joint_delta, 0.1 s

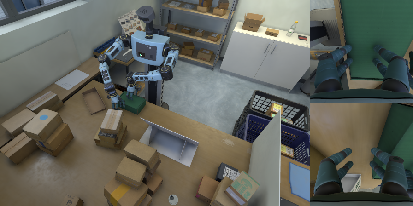R joints 69 22 -83 67 85 -65 -136, 560 -43 69, 5 34 -94, -100 4 -3, 42, tips 18 -29 131, 19 30 132, -19 29 131, -19 -29 131. L joints 86 14 -106 97 84 -74 -100, 397 -11 86, -2 0 -100, 100 -7 -2, 48, tips 19 35 130, 19 -30 130, -19 -31 130, -19 37 131. Torso joints 689. Base. Camera 1391 591 1186, -65 -25 -72, -39 92 3

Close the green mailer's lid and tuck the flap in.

R500499500498500500499499t500500500i500500500m500500500r500499500 L494499501491509500489524t500509500i500485501m500487500r500509501 B500500500
